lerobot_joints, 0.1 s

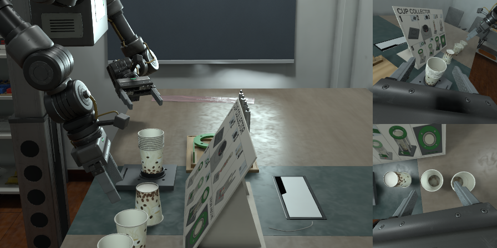R joints 65 111 -114 107 -20 0 -101, 232 -660 177, 39 1 -92, 4 -100 0, 86. L joints 29 9 -105 117 35 -43 -163, 277 -186 222, 39 -86 -31, -91 -42 2, 88. Torso joints 845. Base. Camera 352 -1556 625, 4 94 -33, 100 -4 -1
{"right_j1.pos": 65.3, "right_j2.pos": 110.7, "right_j3.pos": -113.8, "right_j4.pos": 107.0, "right_j5.pos": -19.8, "right_j6.pos": -0.1, "right_j7.pos": -100.9, "right_grip.pos": 78, "left_j1.pos": 29.4, "left_j2.pos": 8.6, "left_j3.pos": -104.7, "left_j4.pos": 116.8, "left_j5.pos": 34.7, "left_j6.pos": -42.7, "left_j7.pos": -162.5, "left_grip.pos": 80, "t1.pos": 845.3, "forward.pos": 0.0, "left.pos": 0.0, "turn_left.pos": 0.0}

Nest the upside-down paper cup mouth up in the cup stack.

{"right_j1.pos": 56.4, "right_j2.pos": 109.7, "right_j3.pos": -109.7, "right_j4.pos": 107.4, "right_j5.pos": -14.7, "right_j6.pos": 0.1, "right_j7.pos": -99.0, "right_grip.pos": 81, "left_j1.pos": 29.4, "left_j2.pos": 8.6, "left_j3.pos": -104.7, "left_j4.pos": 116.9, "left_j5.pos": 34.8, "left_j6.pos": -42.8, "left_j7.pos": -162.6, "left_grip.pos": 80, "t1.pos": 844.6, "forward.pos": 0.0, "left.pos": 0.0, "turn_left.pos": 0.0}
